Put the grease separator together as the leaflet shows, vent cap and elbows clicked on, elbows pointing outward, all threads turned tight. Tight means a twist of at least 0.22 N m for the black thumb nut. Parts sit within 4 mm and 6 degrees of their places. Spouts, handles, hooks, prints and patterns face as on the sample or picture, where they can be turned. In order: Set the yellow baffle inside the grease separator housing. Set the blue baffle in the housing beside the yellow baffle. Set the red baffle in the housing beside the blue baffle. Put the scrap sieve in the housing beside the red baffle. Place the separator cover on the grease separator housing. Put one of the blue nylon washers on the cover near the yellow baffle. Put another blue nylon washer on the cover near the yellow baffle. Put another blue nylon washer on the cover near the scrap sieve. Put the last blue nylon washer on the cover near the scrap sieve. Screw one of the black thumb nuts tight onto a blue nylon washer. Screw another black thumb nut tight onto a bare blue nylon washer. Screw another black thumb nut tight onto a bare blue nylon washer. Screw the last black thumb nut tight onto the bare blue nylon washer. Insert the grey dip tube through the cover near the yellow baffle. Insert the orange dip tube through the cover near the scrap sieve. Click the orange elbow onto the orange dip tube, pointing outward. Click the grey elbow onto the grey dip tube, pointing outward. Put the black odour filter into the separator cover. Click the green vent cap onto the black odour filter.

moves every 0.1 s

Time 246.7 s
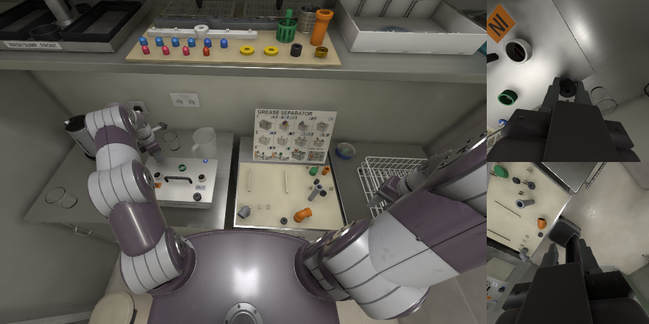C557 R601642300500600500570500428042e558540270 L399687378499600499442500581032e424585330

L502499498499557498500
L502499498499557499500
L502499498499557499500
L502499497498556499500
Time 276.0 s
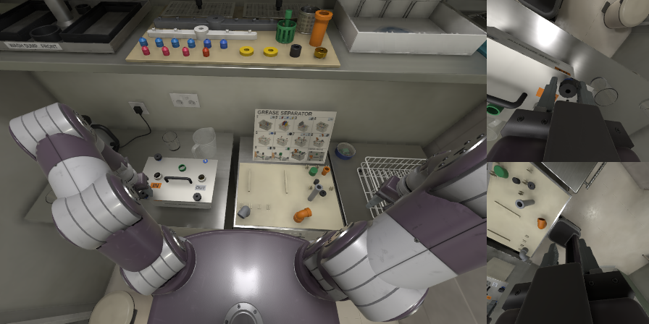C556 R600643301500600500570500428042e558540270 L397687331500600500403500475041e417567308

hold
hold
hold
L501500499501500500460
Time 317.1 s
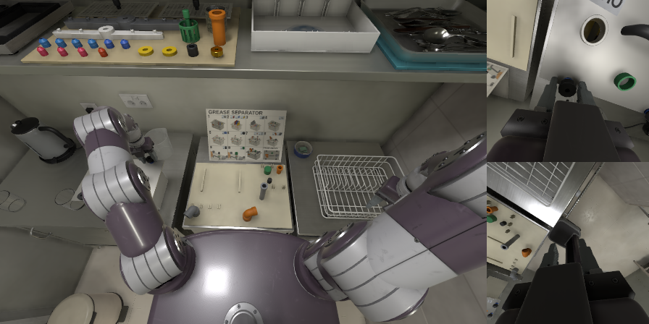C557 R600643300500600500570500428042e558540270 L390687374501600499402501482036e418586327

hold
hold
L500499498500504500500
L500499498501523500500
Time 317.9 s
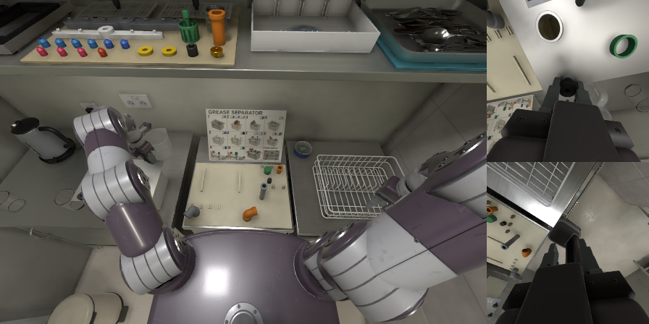C557 R600643300500600500570500428042e558540269 L390687374501600499415501553031e418586327

L500499499501556500500
L500499499501557500500
L500499499501557500500
L500499499501557500500
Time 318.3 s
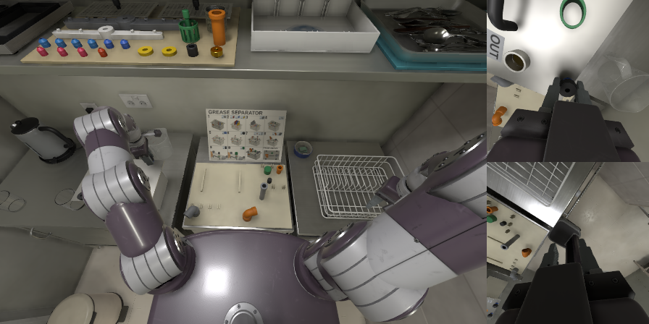C557 R600643300500600500570500428042e558540269 L390687374501600499470501595031e418586327

L500499499501557500500
L500499499501557500500
L500499499501557500500
L500499499501556500500
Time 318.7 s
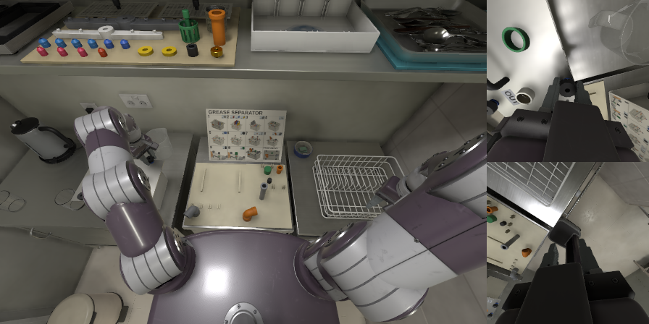C557 R600643300500600500570500428042e558540269 L390687374500600499550501586031e418586327

L500499499501556500500
L500499499501557500500
L500499499501557499500
L500499499501557499500
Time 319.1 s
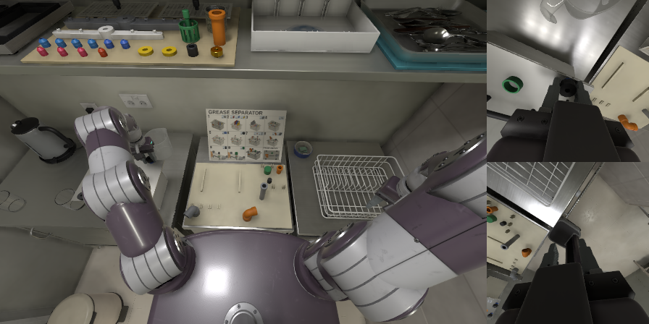C557 R600643300500600500570500428042e558540270 L390687374500600499599501512031e418586327

L500499499501557499500
L500499499501557499500
L501499499501556499500
L501499499501556499500
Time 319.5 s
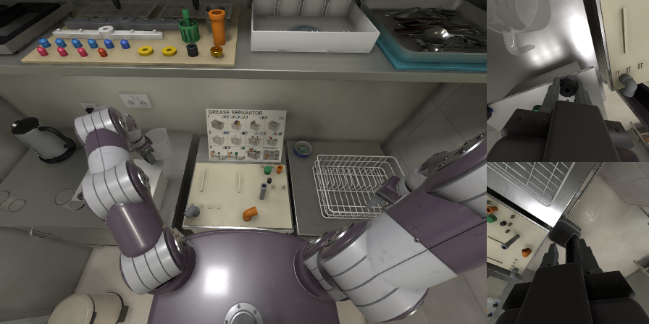C557 R600643300500600500570500428042e558540270 L390687374500600500577500436031e418586327

L501499499500557499500
L501499499500557500500
L501499499500557500500
L501499499500557500500
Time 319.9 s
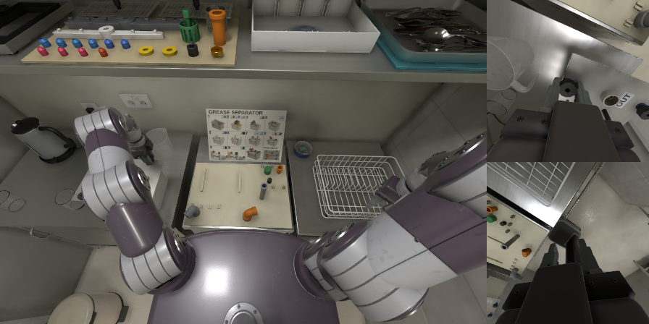C557 R601643300500600500570500428042e558540270 L390687374500600500505500400031e418586327

L501499499500556500500
L501499499500556500500
L501499499500553500500
L501499499501534500500
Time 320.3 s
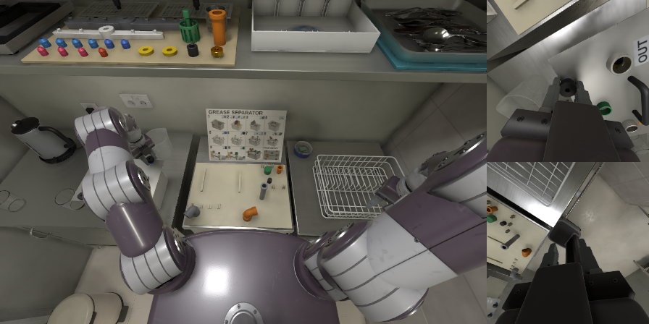C557 R601643300500600500570500428042e558540270 L391687374500600499438500421031e418586327

L501499499500513500500
hold
hold
L501499499500500500510
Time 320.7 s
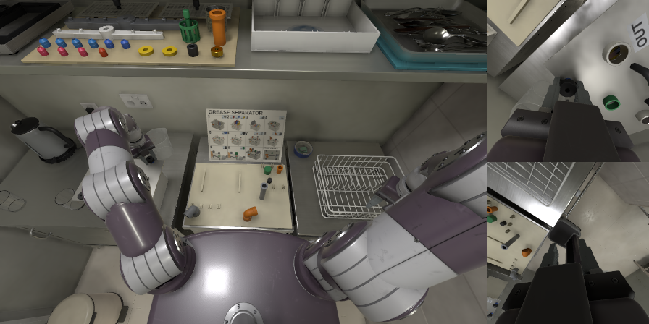C556 R601643300500600500570500428042e558540270 L391687374500600499423500436031e418586327

hold
hold
L500499498
L500499498501496500500
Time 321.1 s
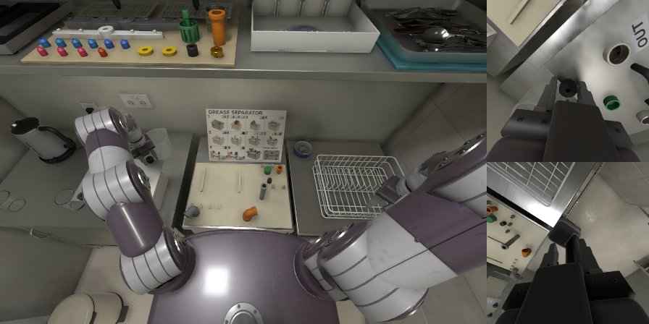C557 R600643300500600500570500428042e558540270 L390687374500600499423500436041e418586327

L500499498501477500500
L500499499500456500500
L500499499499446500500
L501499499499444499500
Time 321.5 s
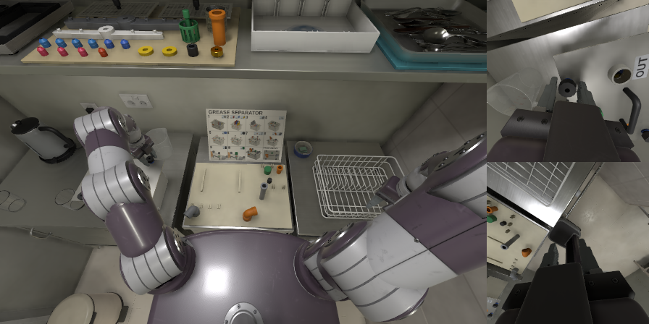C557 R600643300500600500570500428042e558540270 L390687374500600500457500410041e418586327

L501499499500444500500
L500499499500444500500
L500498499500443500500
L500499499500443500500
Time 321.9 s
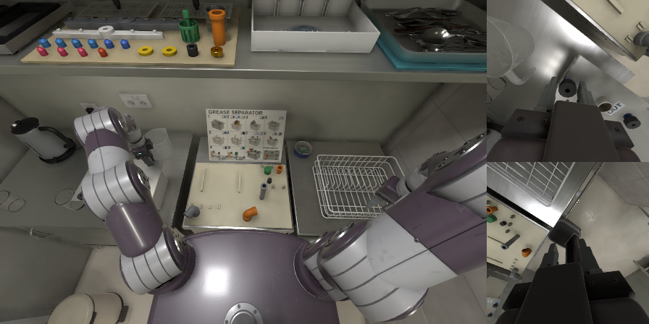C557 R600643300500600500570500428042e558540270 L390687374500600500536500407041e418586327

L501499499500443500500
L501499499500443500500
L500499499500444500500
L500499499500443499500
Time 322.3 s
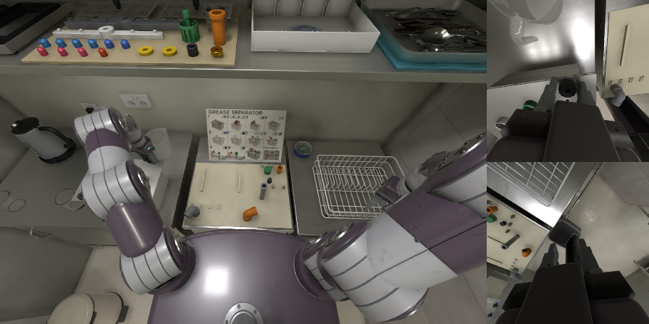C557 R600643300500600500570500428042e558540270 L390687374500600500593500463041e418586327

L500499499500444499500
L500499498499444499500
L501499498499444500500
L501499499500443500500
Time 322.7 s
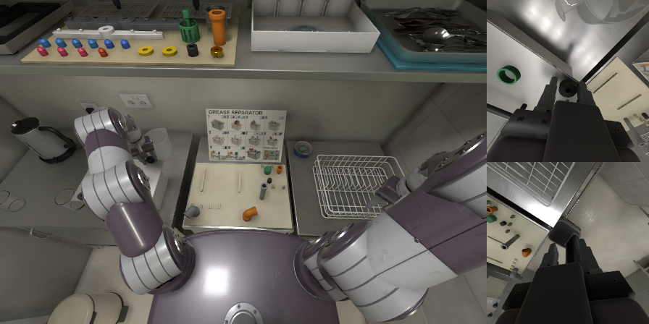C557 R600643300500600500570500428042e558540270 L390687374501600499591500543041e418586327

L500498500500443500500
L500498499500443500500
L500499498500443500500
L500499498500443500500
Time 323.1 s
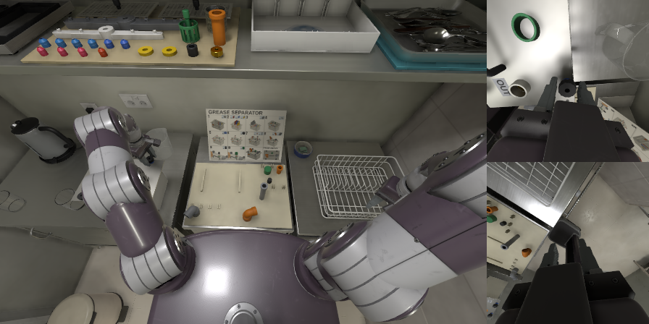C557 R600643300500600500570500428042e558540270 L390687374500600499520500598041e418586327

L500499499500444500500
L501499499500444500500
L501499499500443500500
L501499499500443500500
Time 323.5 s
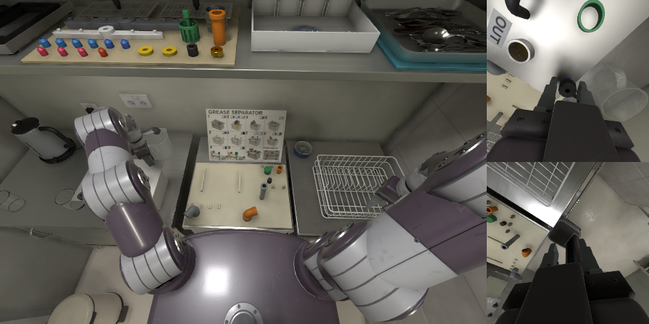C557 R600643300500600500570500428042e558540270 L390687374500600499442501581041e418586327

L500499499500443500500
L500499499500443500500
L500499499500443500500
L501499499500447500500
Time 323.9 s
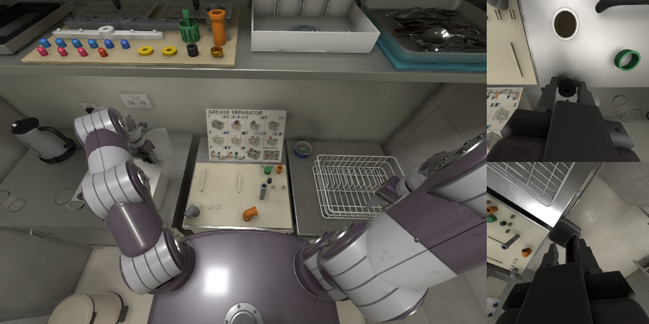C557 R600643300500600500570500428042e558540270 L390687374500600499401500512041e418586327

L501499499500467500500
L501499499500487500500
hold
hold
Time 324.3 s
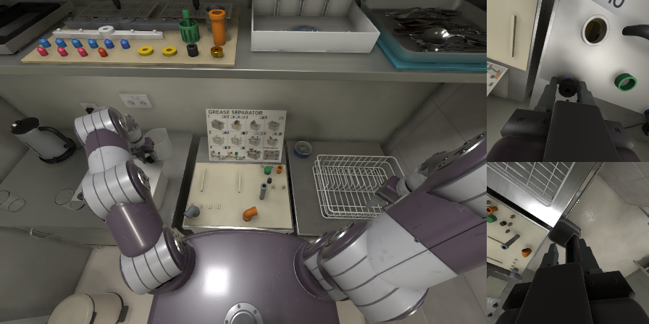C557 R600643300500600500570500428042e558540270 L390687374500600500402500482041e418586327

L500499498500501500460
hold
hold
hold
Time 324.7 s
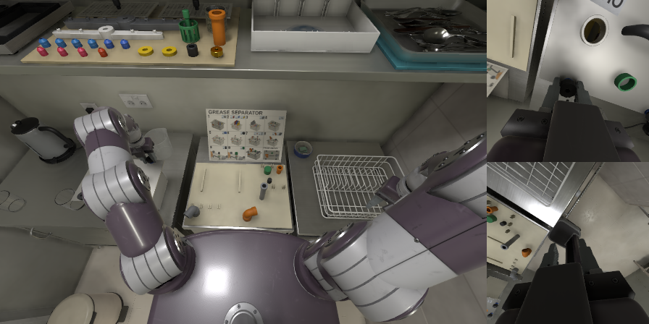C557 R600643300500600500570500428042e558540270 L390687374500600499402500483031e418586327

L500499499500504500500
L500499499500523500500
L500499499501544500500
L500499499501554500500
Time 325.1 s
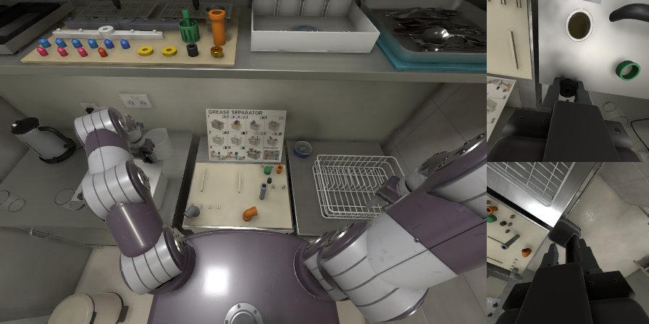C557 R600643300500600500570500428042e558540270 L390687374500600499400500505031e418586327

L500499499501556500500
L500499499501557500500
L500499499501557500500
L500499499501557500500
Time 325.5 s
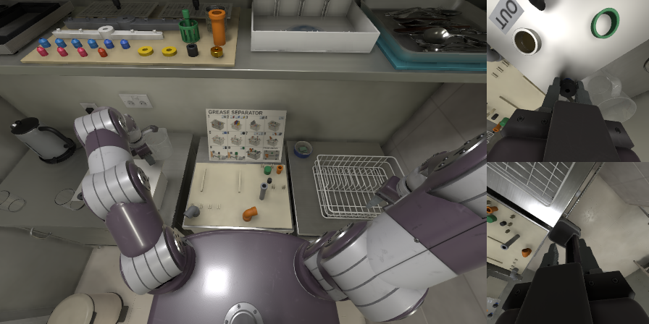C557 R600643300500600500570500428042e558540270 L390687374500600499435501576031e418586327

L500499499501557500500
L500499499501557500500
L500499499501557500500
L500499499501556500500
